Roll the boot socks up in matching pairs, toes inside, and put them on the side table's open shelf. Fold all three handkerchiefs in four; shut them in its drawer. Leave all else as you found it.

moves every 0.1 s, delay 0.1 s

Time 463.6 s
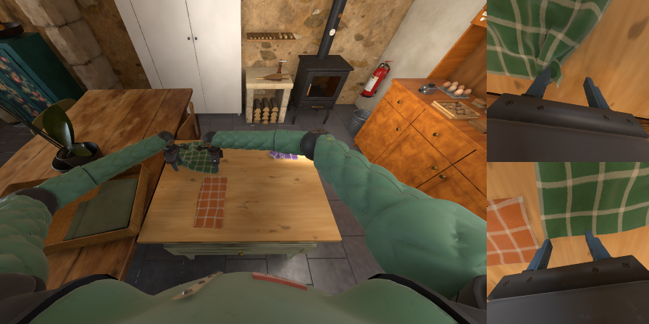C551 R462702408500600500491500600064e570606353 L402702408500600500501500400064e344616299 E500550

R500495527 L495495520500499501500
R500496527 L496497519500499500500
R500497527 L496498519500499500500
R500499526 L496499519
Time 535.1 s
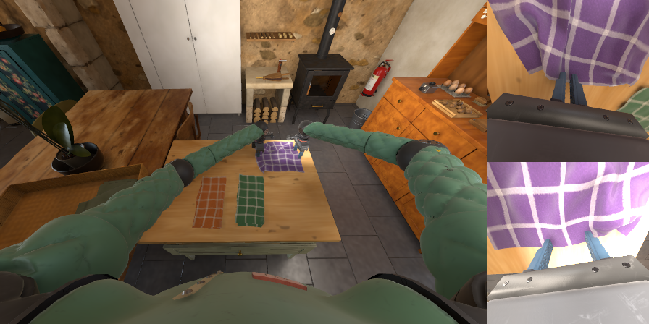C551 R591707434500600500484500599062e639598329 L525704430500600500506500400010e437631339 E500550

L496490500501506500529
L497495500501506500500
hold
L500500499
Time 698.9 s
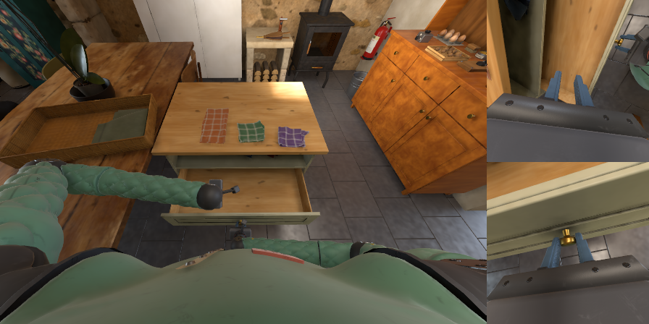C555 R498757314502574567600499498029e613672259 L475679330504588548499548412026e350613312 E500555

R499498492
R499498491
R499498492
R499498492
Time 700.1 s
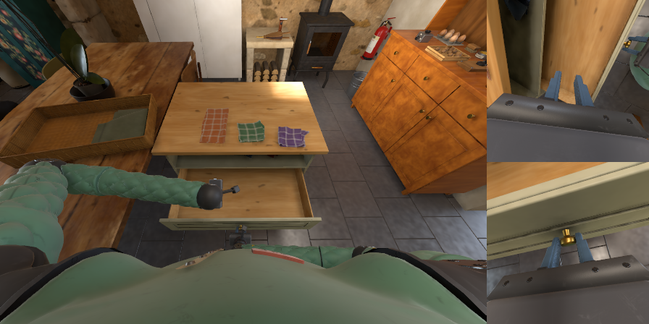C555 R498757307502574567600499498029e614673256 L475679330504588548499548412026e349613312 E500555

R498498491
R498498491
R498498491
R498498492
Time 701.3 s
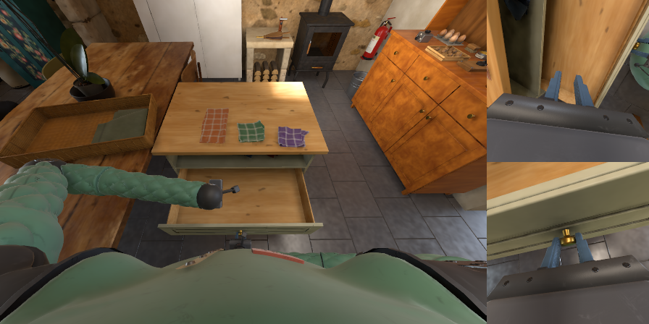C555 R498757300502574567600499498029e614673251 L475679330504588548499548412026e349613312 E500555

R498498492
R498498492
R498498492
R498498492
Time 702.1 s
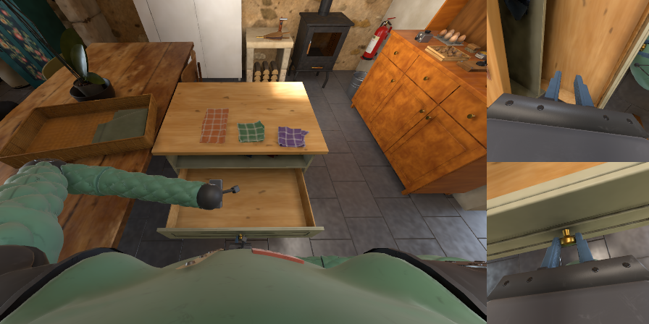C555 R498757295502574567600499498029e615674249 L475679330504588548499548412026e349613312 E500555

R498498491
R498498491
R498498491
R498498492
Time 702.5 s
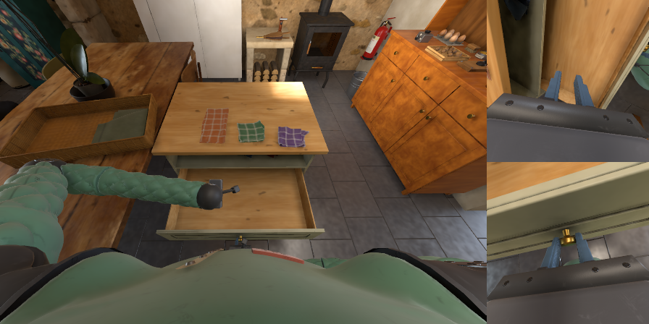C555 R498757292502574567600499498029e615674248 L475679330504588548499548412026e349613312 E500555

R498498493
hold
R498498497
hold
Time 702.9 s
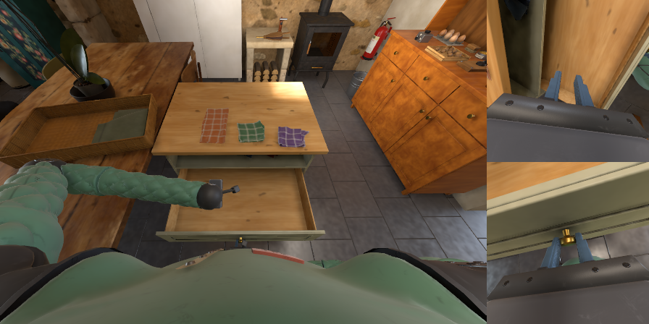C555 R498757290502574567600499498029e615674247 L475679330504588548499548412026e350613312 E500555

hold
R500499500500500500500
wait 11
R501499500500500500518
R500497498500499501500
R499495495500499501526
R499493493500499501500
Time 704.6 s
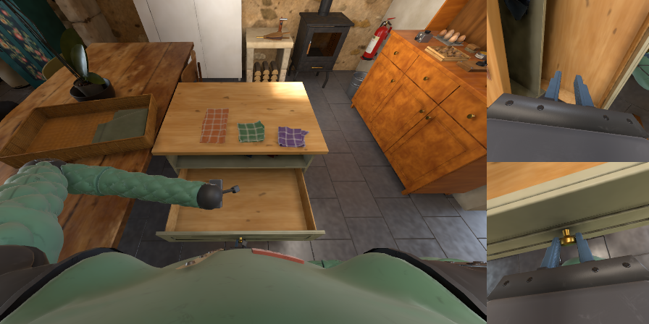C555 R498756290502574567600500498051e615674246 L475679330504588548499548412026e350613312 E500555

R500491493
R500489493
R500487492
R501488492
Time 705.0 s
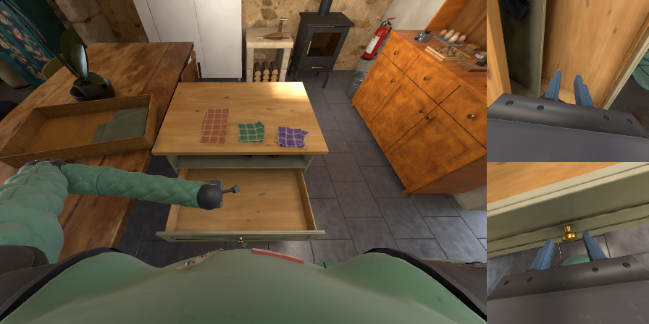C555 R497753288501574567600500499055e616673245 L475679330504588548499548412026e350613312 E500555

R501489493e503498501
R501491495
R501494497
hold
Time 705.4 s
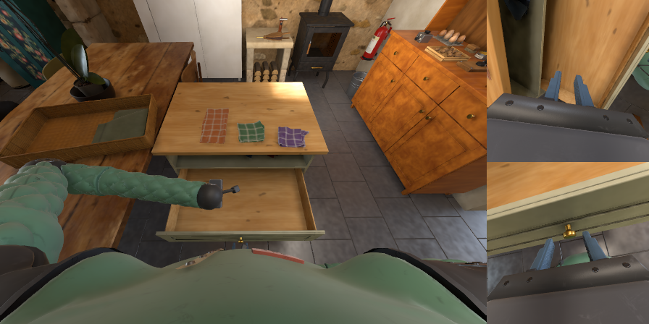C555 R498748285501574567600500499055e618673244 L475679330504588548499548412026e350613312 E500555

R500498499
hold
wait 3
R501498499 L501498499
R501494499e500495501 L501494499e500495500
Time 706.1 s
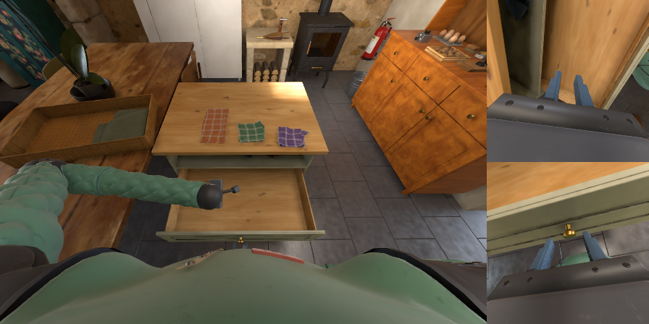C555 R497748284501574567600500499055e618673244 L475679330504588548499548412026e350613312 E500555

R501488499e500488501 L501487499e500487500
R500481500e499481501 L500480499e500480501
R500475499e500479501 L500474499e499477501
R500472499e501479501 L501471499e499477501
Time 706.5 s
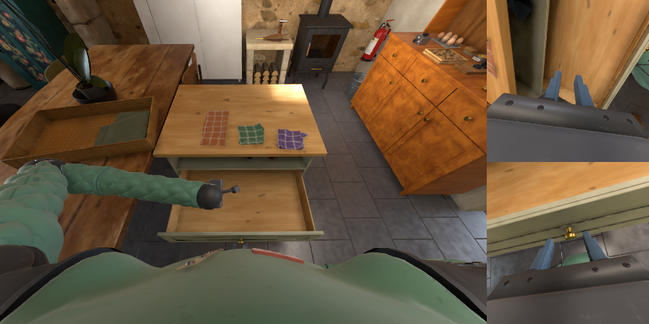C555 R497747284501574567600500499055e618673244 L475678330504587548499548412026e349612312 E500555

R501475499e501479501 L501475499e500478501
R501479500e500479501 L501479499e500479501
R501479500e499479501 L501479499e500478500
R500478500e499479501 L501478499e500479500
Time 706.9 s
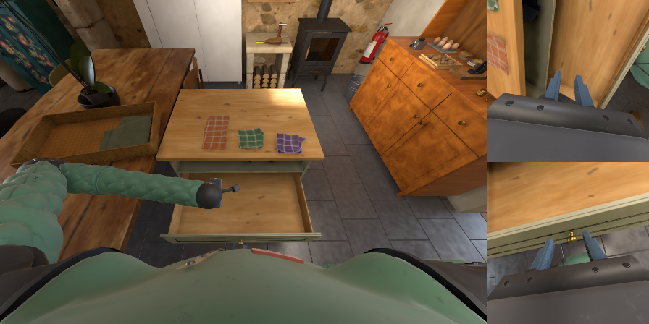C555 R498746284501574567600500499055e618673244 L475677330504588548499548412026e349612312 E500555

R500478499e500479501 L501477499e500478500
R500478499e500479501 L501478499e500478501
R501479499e500479501 L501479499e500479501
R501481500e499480502 L501481499e500480500
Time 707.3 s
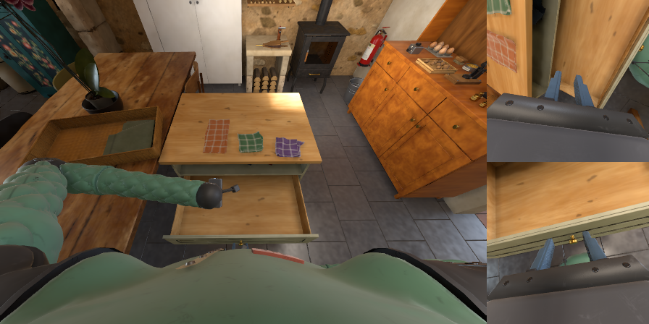C555 R497746284501574567600500499055e618673244 L475677330504588548499548412026e349612312 E500555

R501487499e498481502 L501486499e500482499
R500493499 Le500489500
hold
hold
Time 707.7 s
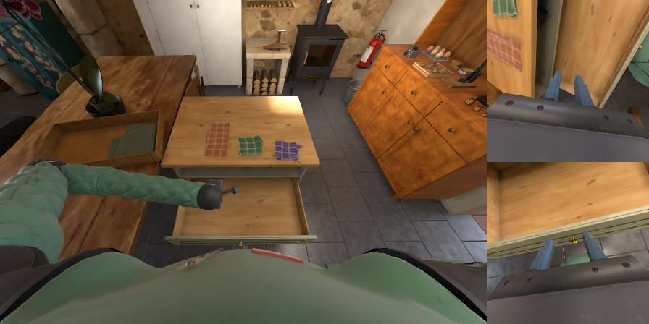C555 R497748284501574567600500499055e617673244 L475679330504588548499548412026e350613312 E500555

R501498500
hold
R501498500
R502495501500499499500 L500498500
R503491503499497498500 L499498501
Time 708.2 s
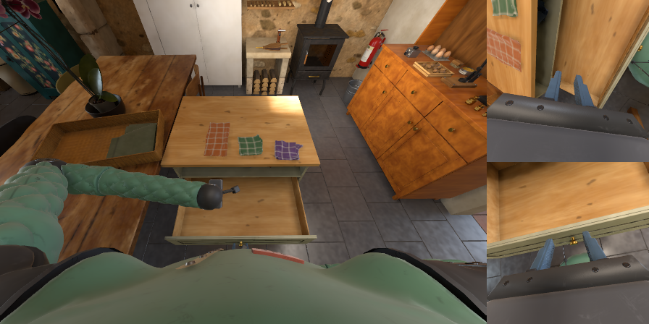C555 R498748284501574567600500499055e618673244 L475679330504588548499548412026e350613312 E500555

R506485506498493496500 L498498504
R509479510497490495500 L496499506500500500503
R510474516497488493500e518487527 L494499510
R510473520496487492500e517486533 L492499513499500500505
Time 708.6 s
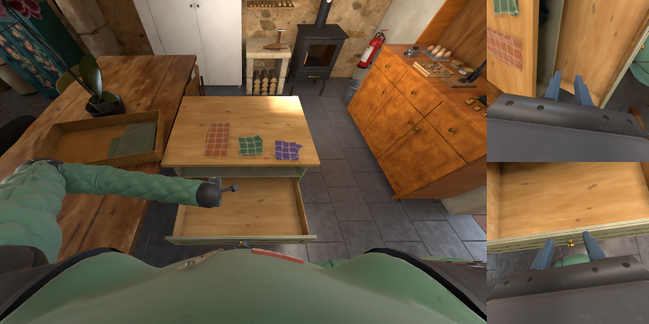C555 R500741288498577564599494510055e624669251 L473679333504588548499548412026e348611311 E500555

R510472526496486491500e516484536 L490499516498500500500
R509473527496486491500e514483536 L489499517497500500503
R508473530496486492500e513482537 L487499519497500500500
R507475531496486492500e511481538 L486500520497500500500
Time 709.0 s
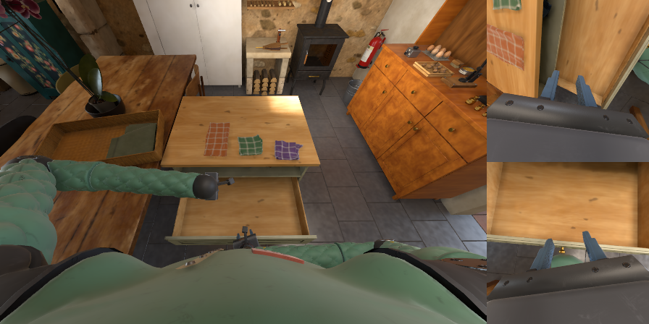C555 R504729299495581559593482531055e631662266 L469679340504589545499545411034e343605310 E500555

R507475533496485491500e510480540 L486500521497500500500
R508476532496486491503e508479538 L487499521496500500504
R508474534496486491500e508477539 L486499522496500500500
R506475533496486492500e506477538 L486499522497500500503
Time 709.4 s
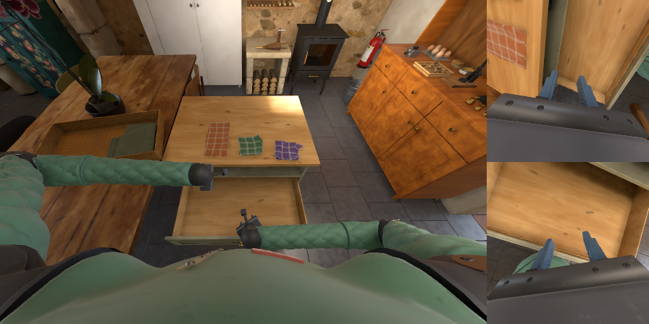C555 R507719313494585552581474552058e635653281 L462680349504591540499540408038e339599309 E500555

R504476534496487492500e503477539 L487500522497500500500
R502477536496487492500e500477539 L488500524496500500500
R499478538496488493500e496478538 L489500526496500500500
R497479540497489493500e493479537 L490501526497500500504
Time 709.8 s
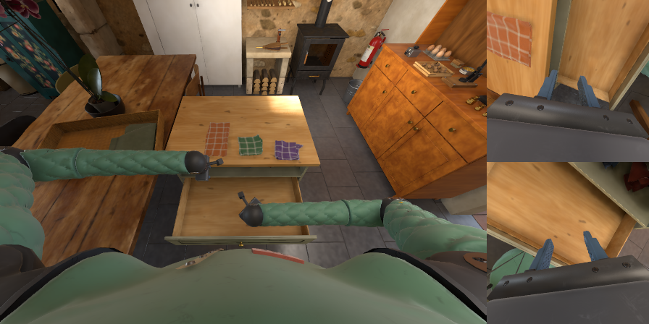C555 R508709328495589546566468569058e635643297 L457680360504594535499535406041e338594309 E500555

R494479542497489494500e490479537 L490500528497500501500
R492480541497490494503e487479536 L491500528497500501500
R491479543497490494500e485479537 L491501529497500500500
R491479544497490494500e484478535 L490501530497500500504
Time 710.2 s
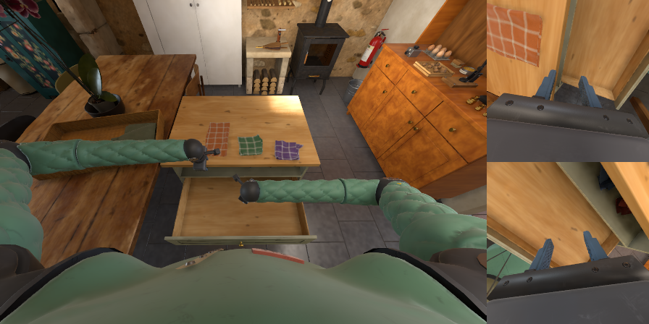C556 R505701346496591541550466579059e631634312 L452681372503595530499530405045e339591312 E500555

R491481542497490494500e484479533 L491500529497500500500
R491480544497490494500e483477533 L491499529497500500500
R491483542496491495500 L493501529496500500500
R490485542496491496500 L494501529496500500504
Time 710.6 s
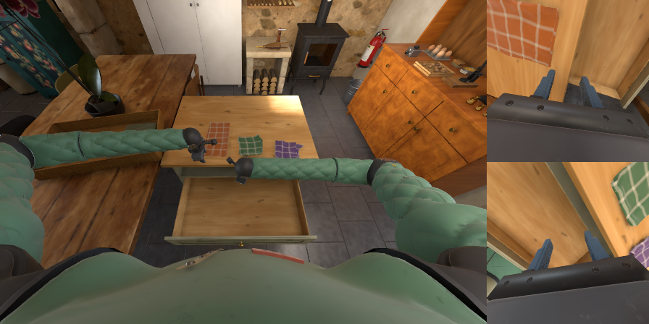C556 R501693365499593536535467588061e624625325 L448682385504597525499525403049e341589315 E500555

R488489543496492497500 L494501529497500500500
R486491543495493498500 L495501529497500500500
R485493544494493499500e473486524 L497501530496500500500
R484496544494493499500e471487523 L497502531496500501505
